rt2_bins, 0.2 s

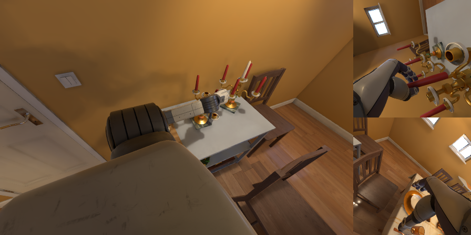R 487 -364 1316, 1 1 -100, 100 3 2, 96, tips 15 -12 123, 21 106 124, 4 106 125, -13 107 122, -28 104 102. L 524 509 1106, 27 85 -46, -95 32 4, 13, tips 15 -32 125, 25 -59 126, 7 -60 125, -10 -42 56, -22 -42 51. Base. Head 66 50. Camera 81 71 1601, 26 59 -77, 92 -40 0

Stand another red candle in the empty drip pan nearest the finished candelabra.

0 128 128 128 128 128 128 0 128 128 128 128 128 128 128 128 128 128 128 128 128 128 128 161 141 135 128 130 110 255 128 128 128 128 128 128 128 128 128 128 128 128 128 128 128 128 128 128 128 128
